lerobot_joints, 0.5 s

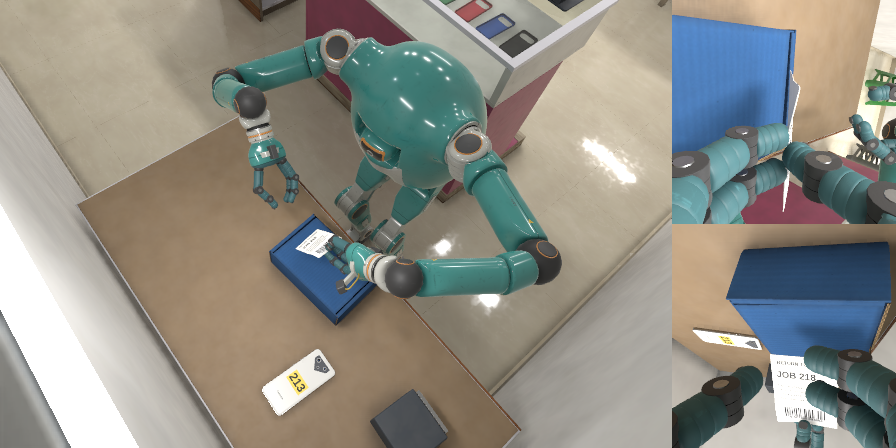R joints 85 50 -25 117 85 -78 -100, 494 -2 160, 25 71 -65, -97 15 -21, 24, tips 0 -21 146, 12 20 147, -12 20 147. L joints 103 91 -62 101 -38 67 -56, 498 182 173, 3 -76 -65, 3 -65 76, 0, tips 0 8 145, 12 -5 146, -12 -5 146. Torso joints 392. Base. Camera 830 462 1134, -36 -30 -89, -73 68 6
{"right_j1.pos": 85.2, "right_j2.pos": 50.4, "right_j3.pos": -24.9, "right_j4.pos": 117.0, "right_j5.pos": 84.6, "right_j6.pos": -78.1, "right_j7.pos": -100.3, "right_grip.pos": 19, "right_thumb_x.pos": 0.0, "right_thumb_y.pos": -21.0, "right_thumb_z.pos": 145.9, "right_index_x.pos": 11.5, "right_index_y.pos": 19.6, "right_index_z.pos": 146.8, "right_middle_x.pos": -11.5, "right_middle_y.pos": 20.1, "right_middle_z.pos": 147.0, "left_j1.pos": 102.7, "left_j2.pos": 90.9, "left_j3.pos": -62.1, "left_j4.pos": 101.2, "left_j5.pos": -37.6, "left_j6.pos": 67.2, "left_j7.pos": -56.0, "left_grip.pos": 0, "left_thumb_x.pos": 0.0, "left_thumb_y.pos": 7.8, "left_thumb_z.pos": 144.8, "left_index_x.pos": 11.5, "left_index_y.pos": -4.7, "left_index_z.pos": 146.5, "left_middle_x.pos": -11.5, "left_middle_y.pos": -5.0, "left_middle_z.pos": 146.0, "t1.pos": 392.3, "forward.pos": 0.0, "left.pos": 0.0, "turn_left.pos": 0.0}

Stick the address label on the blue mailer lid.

{"right_j1.pos": 87.8, "right_j2.pos": 45.3, "right_j3.pos": -31.7, "right_j4.pos": 112.3, "right_j5.pos": 79.8, "right_j6.pos": -71.2, "right_j7.pos": -151.2, "right_grip.pos": 19, "right_thumb_x.pos": 0.0, "right_thumb_y.pos": -21.1, "right_thumb_z.pos": 145.9, "right_index_x.pos": 11.5, "right_index_y.pos": 19.7, "right_index_z.pos": 146.8, "right_middle_x.pos": -11.5, "right_middle_y.pos": 20.2, "right_middle_z.pos": 146.9, "left_j1.pos": 102.6, "left_j2.pos": 91.0, "left_j3.pos": -62.1, "left_j4.pos": 101.5, "left_j5.pos": -37.6, "left_j6.pos": 66.9, "left_j7.pos": -56.0, "left_grip.pos": 0, "left_thumb_x.pos": 0.0, "left_thumb_y.pos": -3.0, "left_thumb_z.pos": 139.8, "left_index_x.pos": 11.5, "left_index_y.pos": 4.6, "left_index_z.pos": 142.4, "left_middle_x.pos": -11.5, "left_middle_y.pos": 2.9, "left_middle_z.pos": 142.7, "t1.pos": 392.3, "forward.pos": 0.1, "left.pos": 0.1, "turn_left.pos": 0.0}
